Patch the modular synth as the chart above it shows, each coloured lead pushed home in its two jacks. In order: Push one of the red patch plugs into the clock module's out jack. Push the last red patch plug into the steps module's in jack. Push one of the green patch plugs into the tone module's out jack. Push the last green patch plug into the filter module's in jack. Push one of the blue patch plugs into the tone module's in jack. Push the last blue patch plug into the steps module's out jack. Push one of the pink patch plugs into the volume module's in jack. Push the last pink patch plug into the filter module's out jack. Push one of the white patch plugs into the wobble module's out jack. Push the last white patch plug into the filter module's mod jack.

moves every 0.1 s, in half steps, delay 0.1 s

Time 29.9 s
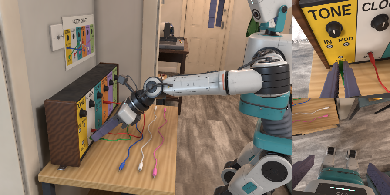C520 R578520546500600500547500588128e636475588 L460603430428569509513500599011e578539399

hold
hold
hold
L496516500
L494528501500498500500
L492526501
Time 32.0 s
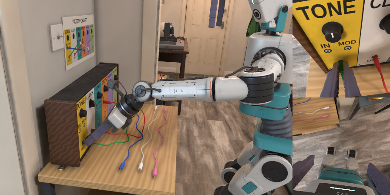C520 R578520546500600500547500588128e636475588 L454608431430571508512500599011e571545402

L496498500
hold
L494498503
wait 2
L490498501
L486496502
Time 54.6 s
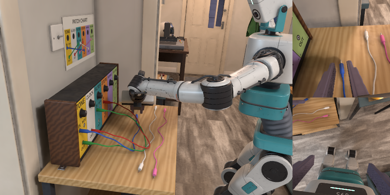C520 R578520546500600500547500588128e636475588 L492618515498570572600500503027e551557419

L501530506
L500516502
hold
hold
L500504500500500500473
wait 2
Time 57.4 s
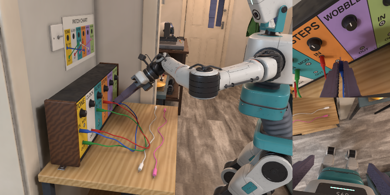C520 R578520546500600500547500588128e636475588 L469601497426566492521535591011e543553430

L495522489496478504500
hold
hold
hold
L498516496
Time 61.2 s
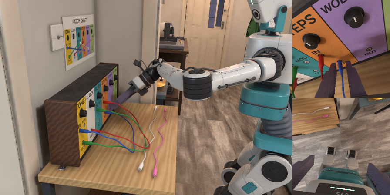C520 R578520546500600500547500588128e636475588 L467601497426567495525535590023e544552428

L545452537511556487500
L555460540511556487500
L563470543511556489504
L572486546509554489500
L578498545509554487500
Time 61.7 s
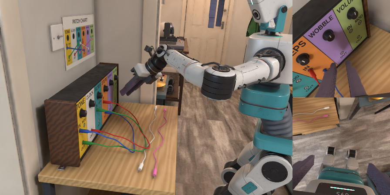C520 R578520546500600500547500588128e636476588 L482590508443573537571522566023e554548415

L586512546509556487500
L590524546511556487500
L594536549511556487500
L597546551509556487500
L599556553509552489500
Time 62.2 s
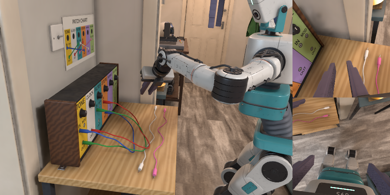C520 R578520546500600500547500588128e636476588 L507596521479573565597508522027e557550412

L595562553509546489500e478516523
L572554548505536491500
L545538537504524496500
L522522520502512498500
hold
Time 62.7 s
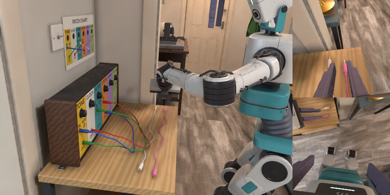C520 R578520546500600500547500588128e636475588 L525609533507570571599500489027e552554417

hold
hold
L501518506
L501538512
L502548514500502500500
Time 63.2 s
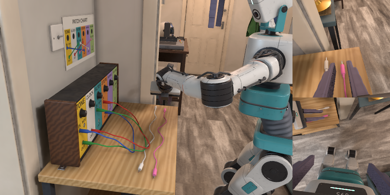C520 R578520546500600500547500588128e636475588 L527612535509569571599500488027e552555418

L503548512
L503536508
L500522504
L500512500
hold
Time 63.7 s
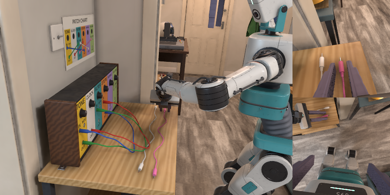C520 R578520546500600500547500588128e636475588 L527622537509569571599500487027e550559421

hold
L500504500500500500473
hold
L500504500498500500500
hold
hold
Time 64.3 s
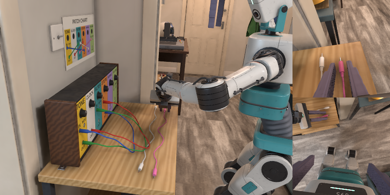C520 R578520546500600500547500588128e636475588 L527622537509569571599500487027e550559421

hold
hold
hold
hold
hold
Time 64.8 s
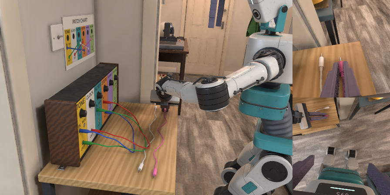C520 R578520546500600500547500588128e636475588 L527622537510569571599500487010e550559421

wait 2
L492478501500494500500
L482452500500486500500
L457430495500470500500
L428422490500452500500
L416428490500444500500e501468494
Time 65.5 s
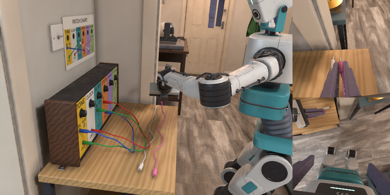C520 R578520546500600500547500588128e636475588 L518608536493570571600500510010e551554418

L418440489500442500500
L422450491500440500500
L426456490500440500500
L429460492500440500500
L433464492502438500500
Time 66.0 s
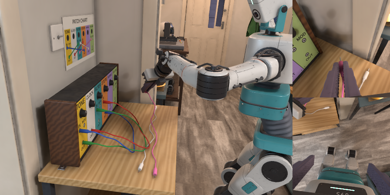C520 R578520546500600500547500588128e636475588 L496594533456570556579500561010e547550423

L434468490502438502500
L438472489500440502500
L439476491500440500500
L443480493500442500500e463490581
L451490496500448500500e470488574
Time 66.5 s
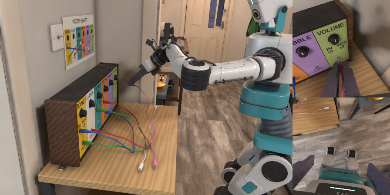C520 R578520546500600500547500588128e636475588 L479587531432570523532500595010e537549441

L461496496500458500500
L479500496500476500500
L494500499
hold
hold
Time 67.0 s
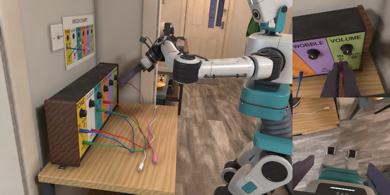C520 R578520546500600500547500588128e636475588 L474586530429570509513500599010e534548450

hold
L496524500
L492546501
L490542503
L492524503
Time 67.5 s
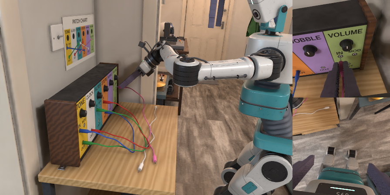C520 R578520546500600500547500588128e636475588 L472592530429570509513500599010e534550450

L494512501
L494504501
L490500501
L486498502
L484498502
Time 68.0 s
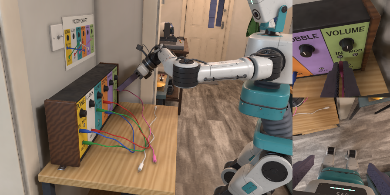C520 R578520546500600500547500588128e636475588 L470594531429570509513500599010e534552451

L480498504
L478498505
L478496503500500502500
L474496503500500504500
L472496503
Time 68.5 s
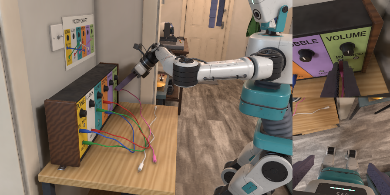C520 R579520546500600500547500588128e636475588 L467594531430571508513501599010e534551453

L474494503
hold
L486496502
L494500501
L496500500
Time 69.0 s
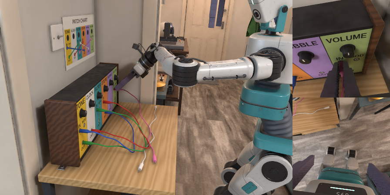C520 R578520546500600500547500588128e636475588 L467594531430571509513500599010e534552453

hold
hold
L496498502500500502513
hold
hold
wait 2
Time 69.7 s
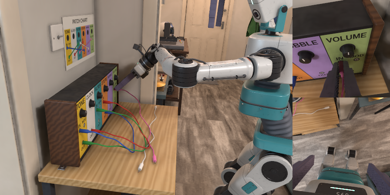C520 R578520546500600500547500588128e636475588 L466594531429570509512500599023e534552453

hold
L508494497
L520480496500498500500e501486492
L534474480500488500500e501484492
L547486450500470500500e501488492
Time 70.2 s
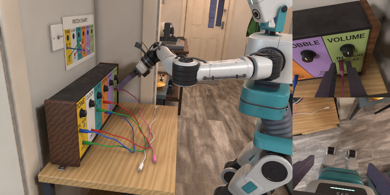C520 R578520546500600500547500588128e636475588 L471591529428569506509500600023e534550451

L553500419500456500500
L556510395500444500500
L557518381500438500500
L556522377500436498500e506500481
L554524375498434498504e507482473
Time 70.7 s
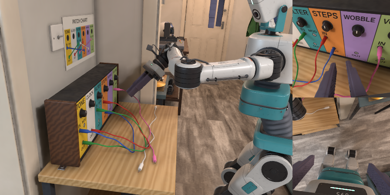C520 R578520546500600500547500588128e636475588 L484593505433569475464499593023e535551447

L554524375498434500500e507464471
Re500500502 L552526375500434500500e512450468
L552526373500434498500e516450466
L550526375500436498500e520466461
L550528377500436498500e523478457
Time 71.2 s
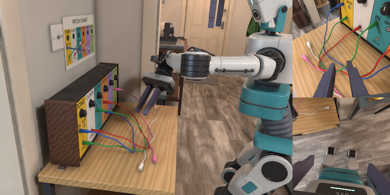C520 R578520546500600500547500588128e636475588 L500601467463569438414499550027e540540436

L548530378500436498500e527490453
L544530380500438498500e530504448
L538528397500446498500e529508454
L527524422500460500500
L515514454500476500500
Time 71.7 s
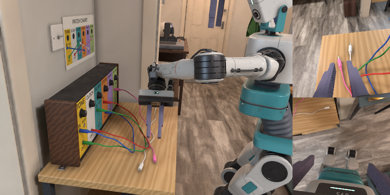C520 R578520546500600500547500588128e636476588 L511608437500570428400500500027e547540423

L506506481500490500500
hold
hold
hold
hold
L497518492
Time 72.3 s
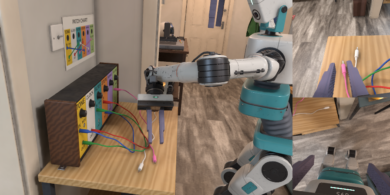C520 R578520546500600500547500588128e636476588 L512609434504570428400500495027e548541422

L496538484
L496548482
L498548486
L499536490
L500522496
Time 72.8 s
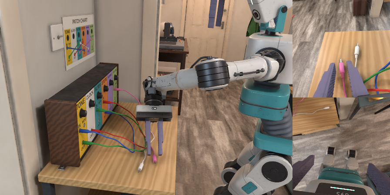C520 R578520546500600500547500588128e636476588 L511620431504569428400500495027e548544422

L500510498
L500504500
L500502500500500500473
hold
hold
hold
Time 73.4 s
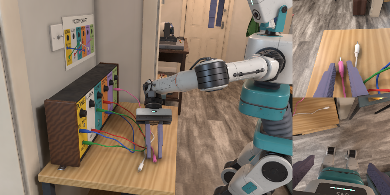C520 R578520546500600500547500588128e636476588 L511622431504569428400500495020e548545422

hold
hold
hold
hold
L496476504498510498500
L490448515496522496500
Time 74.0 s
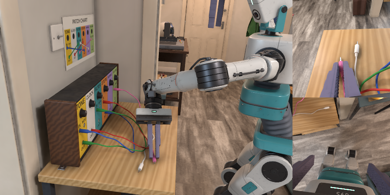C520 R578520546500600500547500588128e636476588 L510620431502569428400500498011e548544422

L474430537493540493500e495474509
L458424557489556489500e485468524
L450424570487564489500e483468528
L446430575487564489500
L443436577488564487500
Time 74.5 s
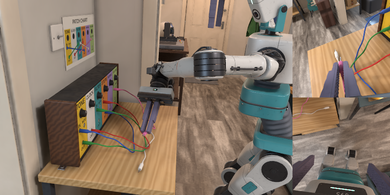C520 R578520546500600500547500588128e636475588 L499600447469563429413511548011e545536427

L439444582488566487500
L433450582487566489500e494470519
L429460583489566489500e496472519
L423480579489564489500e499484508
L420502570489566489500e502500498
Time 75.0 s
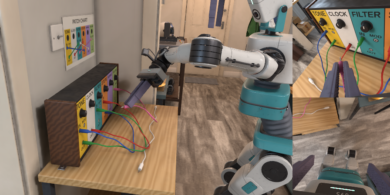C520 R578520546500600500547500588128e636475588 L482588468440561448454526585011e543530431

L427540545489566489500e511518475
L442572517491562491500e522542449
L461576496493550493500e526548447
L480558486495536495500
L495532489498520496500
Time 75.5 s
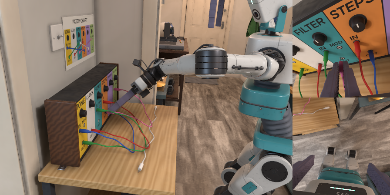C520 R578520546500600500547500588128e636475588 L466601475426564479506537593011e547536425

L500512496
hold
hold
L497514492
L495526489e500518498
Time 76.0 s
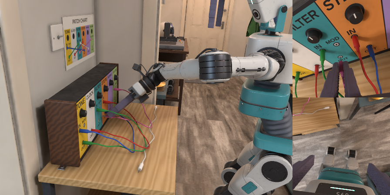C520 R578520546500600500547500588128e636475588 L466605474425564483512537592011e549539421

L493524491e500518498
L491514495
L492504497
L492500499
L490500501
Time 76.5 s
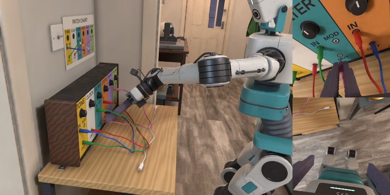C520 R578520546500600500547500588128e636475588 L463608472425564483511537592011e549541421

L488500503
L484498504
L482498502
L480498502
L480496504
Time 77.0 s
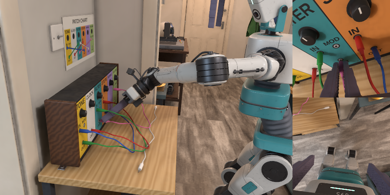C520 R578520546500600500547500588128e636475588 L460608473426565483512537592011e547541423

L478496505500502502500
L478496505
L480496504
hold
L488498501
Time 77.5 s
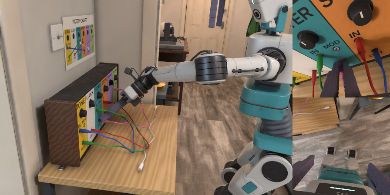C520 R579520546500600500547500588128e636475588 L459608473427566483512538592011e546540424

L498500500
hold
hold
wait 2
L498500502500500502512
hold
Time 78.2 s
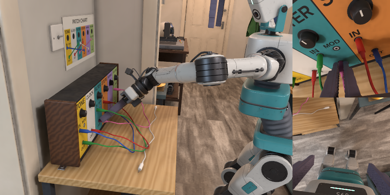C520 R578520546500600500547500588128e636475588 L459608473426565483512537592011e547541423

hold
hold
L500500500
hold
L506492501
L519482504
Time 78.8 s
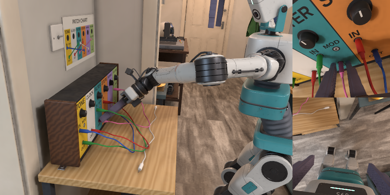C520 R578520546500600500547500588128e636475588 L459608473425564483512537592023e547541423

L529470509502510496500
L538460516505528491500
L547452521507542491500
L555450526509550491500
L562452535509552489500
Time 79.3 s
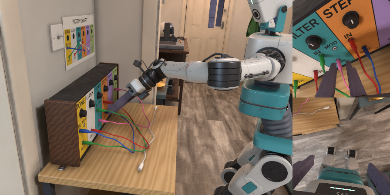C520 R578520546500600500547500588128e636475588 L470597477427569504535533588023e560542409

L567456540509552489500
L570466548509552489504
L575476556509554487500
L578490565509554487500
L577506576511552487500
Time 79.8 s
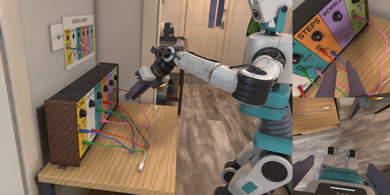C520 R578520546500600500547500588128e636475588 L489588490447574542577520561027e571547402

L572522586511552489500
L565534593509552489500
L558546598507550489500e448476538
L550552603509548489500e434468554
L540552602509542491500e427478565
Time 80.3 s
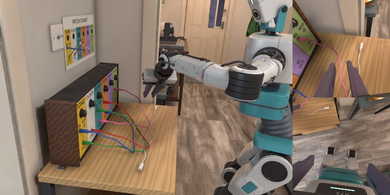C520 R578520546500600500547500588128e636475588 L508596516483573566598507518027e559541410

L530552601505538493500e424490577
L525548590505532493500e433500578
L514538571504522496500
L507522543502512498500
L504508518
